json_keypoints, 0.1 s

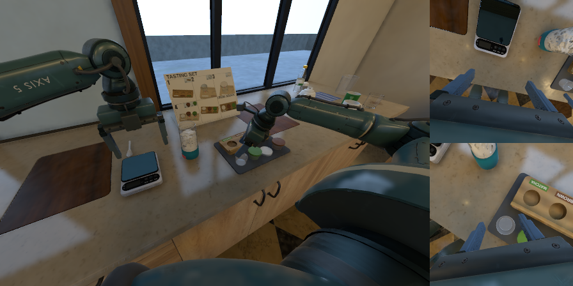R 426 -332 94, 33 26 -91, 67 -74 3, 72. L 467 -16 196, 0 0 -100, 0 -100 0, 110. Base. Camera 105 -42 445, 69 -38 -62, -48 -88 0
{"right": {"points": [386.8, -363.7, 203.3, 394.9, -298.2, 93.0, 456.9, -366.1, 95.6]}, "left": {"points": [466.6, -15.7, 315.6, 466.7, -80.7, 195.6, 466.5, 49.3, 195.5]}, "base": [0.0, 0.0, 0.000]}

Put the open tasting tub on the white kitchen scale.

{"right": {"points": [386.6, -374.7, 189.2, 394.7, -307.6, 79.8, 455.5, -376.6, 80.7]}, "left": {"points": [466.7, -15.6, 315.5, 466.8, -80.6, 195.5, 466.6, 49.4, 195.5]}, "base": [-0.1, -0.2, 0.000]}
